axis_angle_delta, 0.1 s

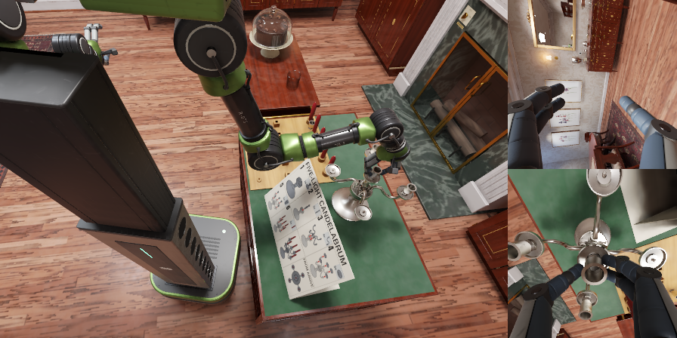R 179 -730 1056, -1 0 -100, 1 100 0, 24, tips 0 -20 145, 12 21 146, -12 21 146. L 501 325 1232, 95 24 -18, -17 -4 -98, 80, tips 0 49 146, 12 -48 147, -12 -48 147. Base. Camera -347 -345 1817, 53 5 -85, 12 -99 2

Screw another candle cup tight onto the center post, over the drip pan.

right position: 0.0 0.0 0.0; rotation: 0.01 0.01 -1.00 9.8; gripper: 1.3; thumb: 0.0 0.9 -0.3; index: 0.0 -0.7 -0.2; middle: 0.0 -0.7 -0.2
left position: 0.0 0.0 0.0; rotation: -0.99 0.13 0.00 0.1; gripper: 8.0; thumb: 0.0 0.0 0.0; index: 0.0 0.0 0.0; middle: 0.0 0.0 0.0
base: 0.0 0.0 0.0
